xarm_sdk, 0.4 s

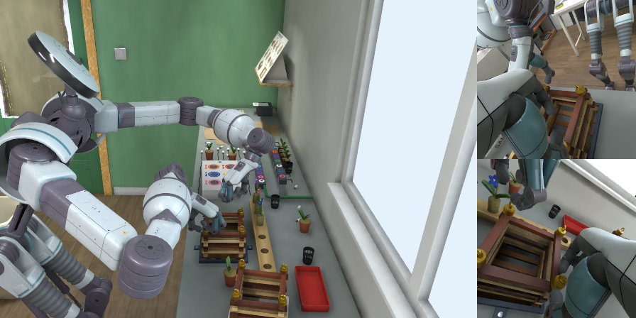R 566 -70 117, 0 1 -100, 97 -26 0, 19, tips 24 31 134, 25 85 135, 9 55 92. L 670 63 177, 1 1 -100, 73 68 1, 18, tips 24 -31 133, 25 -85 136, 8 -54 93. Base. Camera 602 -1278 976, 5 91 -42, 100 -4 3
right.set_servo_cartesian([565.7, -70.0, 117.0, 179.9, -0.4, 75.1])
right.set_gripper_position(133)
right.move_thumb(23.7, 30.9, 133.5)
right.move_index(25.5, 85.3, 135.1)
right.move_middle(8.8, 54.6, 92.0)
left.set_servo_cartesian([670.3, 62.7, 177.4, 179.2, -0.2, 132.7])
left.set_gripper_position(126)
left.move_thumb(24.3, -31.5, 133.0)
left.move_index(25.3, -85.0, 135.6)
left.move_middle(8.5, -54.0, 92.8)
base.move(0.0, 0.0, 0.0)

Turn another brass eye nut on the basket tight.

right.set_servo_cartesian([565.8, -70.0, 136.0, 179.9, -0.4, 75.1])
right.set_gripper_position(134)
right.move_thumb(23.8, 31.0, 133.6)
right.move_index(26.0, 85.4, 135.2)
right.move_middle(8.8, 54.2, 92.8)
left.set_servo_cartesian([642.7, 63.4, 177.6, 180.0, 0.0, 172.2])
left.set_gripper_position(127)
left.move_thumb(23.6, -31.0, 133.0)
left.move_index(24.9, -85.0, 135.5)
left.move_middle(8.5, -54.0, 92.3)
base.move(0.0, 0.1, 0.0)
